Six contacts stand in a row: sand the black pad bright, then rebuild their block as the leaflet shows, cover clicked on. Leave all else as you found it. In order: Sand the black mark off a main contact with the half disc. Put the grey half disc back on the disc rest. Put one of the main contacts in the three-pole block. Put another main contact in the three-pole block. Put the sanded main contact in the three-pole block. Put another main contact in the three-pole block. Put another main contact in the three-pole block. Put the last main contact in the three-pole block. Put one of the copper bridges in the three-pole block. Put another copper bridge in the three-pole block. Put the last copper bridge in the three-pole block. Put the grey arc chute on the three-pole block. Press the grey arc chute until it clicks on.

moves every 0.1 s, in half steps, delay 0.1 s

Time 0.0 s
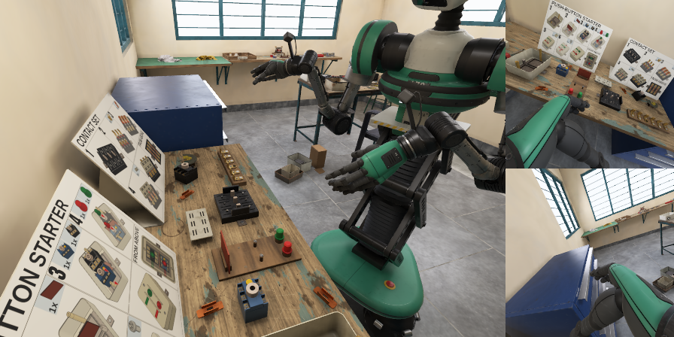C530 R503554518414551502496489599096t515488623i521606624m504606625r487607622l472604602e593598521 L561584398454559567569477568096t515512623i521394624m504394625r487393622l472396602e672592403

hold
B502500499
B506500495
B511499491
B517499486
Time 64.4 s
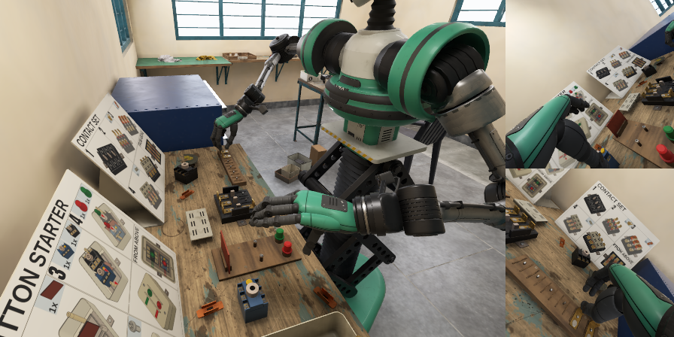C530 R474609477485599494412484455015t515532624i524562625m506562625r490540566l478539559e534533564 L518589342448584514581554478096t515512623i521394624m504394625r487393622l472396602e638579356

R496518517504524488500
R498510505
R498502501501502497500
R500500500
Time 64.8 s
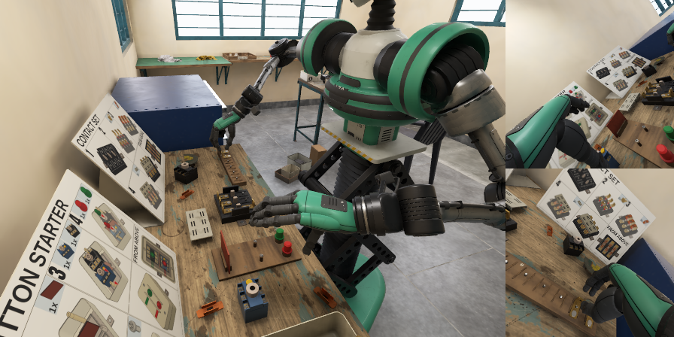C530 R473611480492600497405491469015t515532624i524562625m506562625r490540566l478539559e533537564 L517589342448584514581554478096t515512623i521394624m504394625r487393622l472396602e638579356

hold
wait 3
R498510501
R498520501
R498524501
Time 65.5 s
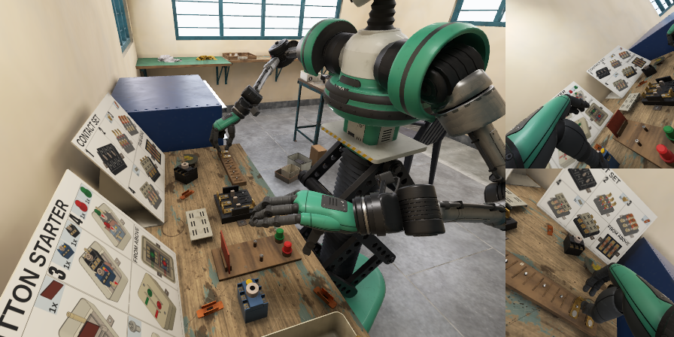C530 R473613480492600498405492469015t515532624i524562625m506562625r490540566l478539559e533538563 L517589342448584514581554478096t515512623i521394624m504394625r487393622l472396602e638579356

R498520501t500503500i500497500m500497500
R500516500t500505500i500495500m500495500
R502510499t500505500i500495500m500495500
R500506500t500505500i500494500m500495500
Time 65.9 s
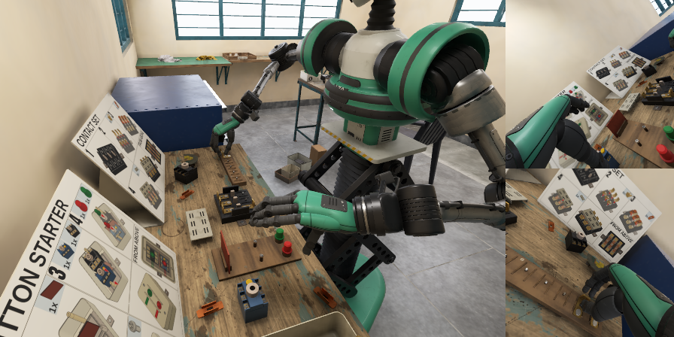C530 R473617480492600498405492469009t515535625i524559626m506559626r490540566l478539559e533541563 L517589342448584514581554478096t515512623i521394624m504394625r487393622l472396602e638579356

Rt500505500i500494500m500495500
R500502500t500505500i500494500m500495500
Rm500495500
Rt501507497i499497498m500497498r500500499
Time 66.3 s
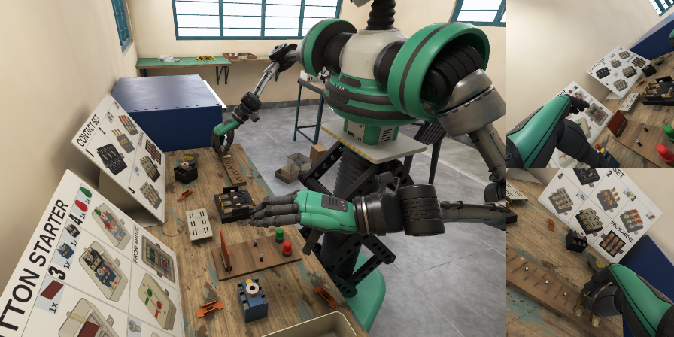C530 R473617480492600498405492469000t515539625i525554626m506554626r490540566l478539559e534542563 L518589342448584514581554478096t515512623i521394624m504394625r487393622l472396602e638579356

Rt502513495i498494497m500495496r500500497l501500498
R502498499t502518492i497492496m500493495
R502474499499498503500t502517493r500500497l501500497
R503452497498492505500i498491497m499492496r500500497
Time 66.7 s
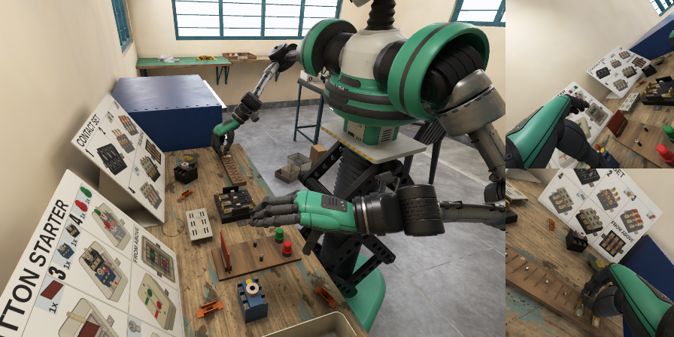C530 R473617480492600497405492469000t515541624i524553625m507554625r490540564l479540558e534542563 L517589342448584514581554478096t515512623i521394624m504394625r487393622l472396602e638579356

R507452480499472513500t502516494r500500497l500500498
R513464462499450524500r500500497l500500498
R517476452501436530500
R518482448505432528500r500501497l500501498
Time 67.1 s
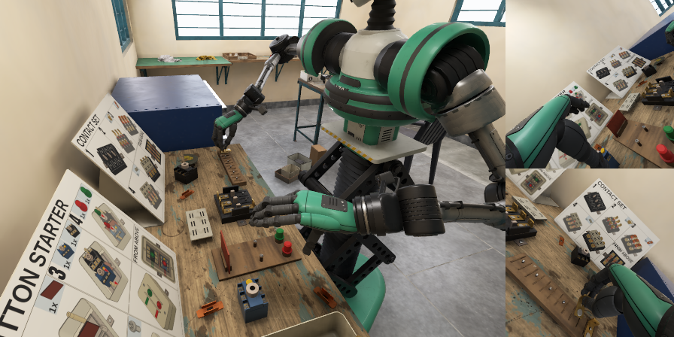C530 R475608475480598493418480446000t515540624i524553626m506554625r490540560l479540555e534533564 L517589342448584514581554478096t515512623i521394624m504394625r487393622l472396602e638579356

R517486446509432527500
R516488448510432526500r500501498l500501498
R517492450512434523500
R517494452512438523500r499501498l500501498
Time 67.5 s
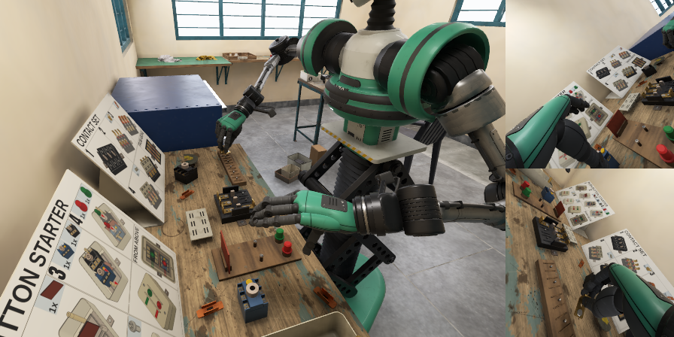C530 R478605464467593487459473413000t515540624i524553626m506554625r490541558l478541553e534535564 L517589342448584514581554478096t515512623i521394624m504394625r487393622l472396602e638579356

R517494452512440523500
R519494451512438523500
R523496450513436521500r500502499
R527498444513434521500
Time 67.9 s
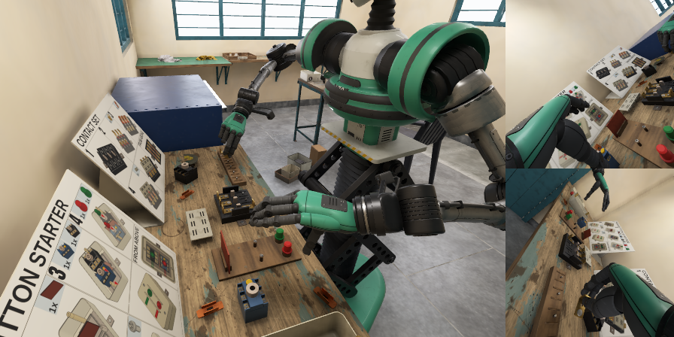C530 R481604453459589479504479402000t515540624i524553626m506554625r490542556l478542551e531541561 L517589342448584514581554478096t515512623i521394624m504394625r487393622l472396602e638579356

R532500440516430517500e456542460
R533500437518428512500
R531500438523428508500
R529502439525428503500
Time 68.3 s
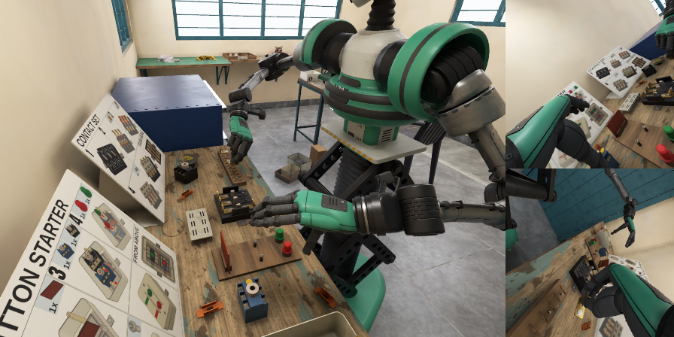C530 R488604440462588470552493415000t515540624i524553626m506554625r490543556l478542551e522550553 L517589342448584514581554478096t515512623i521394624m504394625r487393622l472396602e638579356

R526500440528430500500
R523502444532432498500
R521502444533434497500
R519502445534434493500
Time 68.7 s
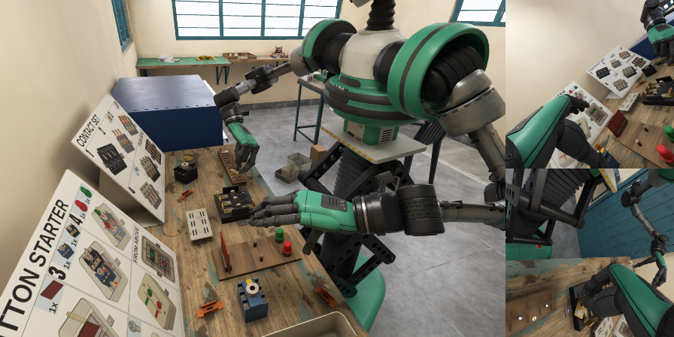C530 R494605428478594473587507452000t515540624i524553626m506554625r490543556l478542551e508559532 L517589342448584514581554478096t515512623i521394624m504394625r487393622l472396602e638579356

R518504443533434491500e453488351
R516506444532434487500e464474346
R515508447530436484500e484474347
R514512449527440481500e502472348
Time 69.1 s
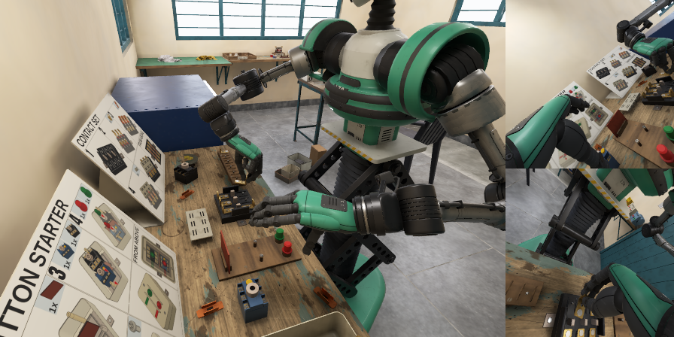C530 R498607416495599489600505500000t515540624i524553626m506554625r490543556l478542551e498558501 L517589342448584514581554478096t515512623i521394624m504394625r487393622l472396602e638578356

R511520459521452483500e512472374
R504532477513472488500e517488420
R500534494504490494500
Ri497491496
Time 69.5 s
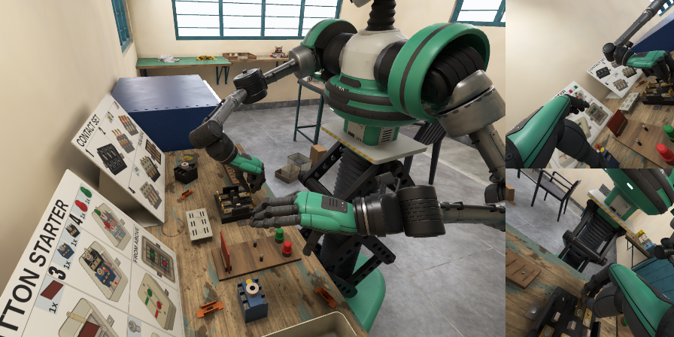C530 R501612410508600503595492529000t515540624i524553626m506554625r490543556l478542551e500553475 L518589342448584514581554478096t515512623i521394624m504394625r487393622l472396602e638579356

R501504502
R500500500501500502500
hold
hold
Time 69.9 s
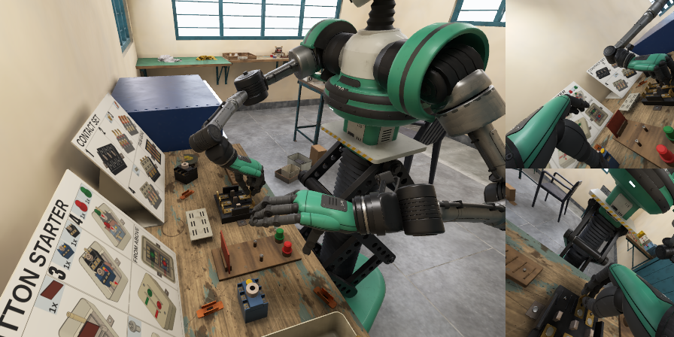C530 R501613410507600503595492529000t515540624i524552625m506554625r490543556l478542551e501554474 L517589342448584514581554478096t515512623i521394624m504394625r487393622l472396602e638579356

hold
hold
R500502500501504497500
R500504500503508497500
R500506500
